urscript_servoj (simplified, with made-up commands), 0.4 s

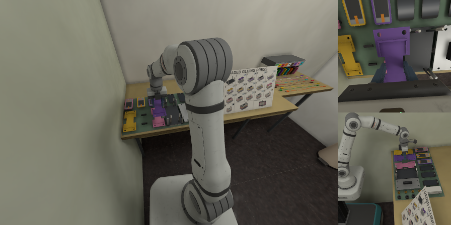R joints -18 21 100 1 59 12, 550 158 972, 0 1 -100, 10 -99 -1, 45. Torso joints 423. Camera 4 142 1456, 69 -7 -72, -10 -99 0
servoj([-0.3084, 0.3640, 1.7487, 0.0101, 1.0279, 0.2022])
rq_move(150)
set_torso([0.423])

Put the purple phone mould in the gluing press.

servoj([-0.1688, 0.3433, 1.7851, 0.0007, 1.0113, 0.0677])
rq_move(168)
